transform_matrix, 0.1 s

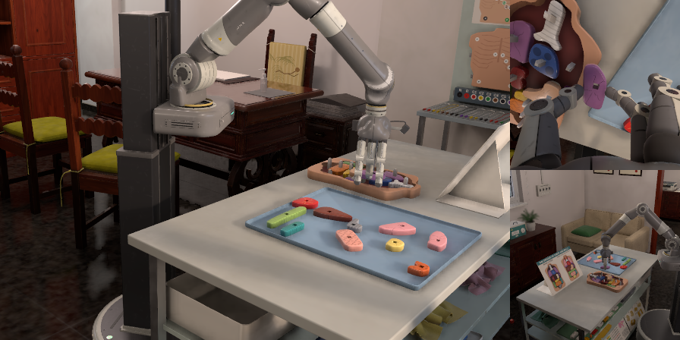R 634 -35 910, 0 0 -100, -4 -100 0, 36, tips 0 -32 175, 30 99 175, 0 28 178, -30 95 176. Base. Camera 596 -1759 1450, -17 93 -31, 98 19 4
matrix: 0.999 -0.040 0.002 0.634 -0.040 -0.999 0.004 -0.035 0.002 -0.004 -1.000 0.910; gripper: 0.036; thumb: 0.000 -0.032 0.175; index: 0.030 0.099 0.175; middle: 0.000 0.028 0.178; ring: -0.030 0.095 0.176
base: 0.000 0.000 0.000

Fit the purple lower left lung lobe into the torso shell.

matrix: 0.980 -0.200 0.002 0.650 -0.200 -0.980 0.004 0.006 0.001 -0.005 -1.000 0.907; gripper: 0.022; thumb: 0.000 -0.018 0.172; middle: 0.000 0.008 0.171
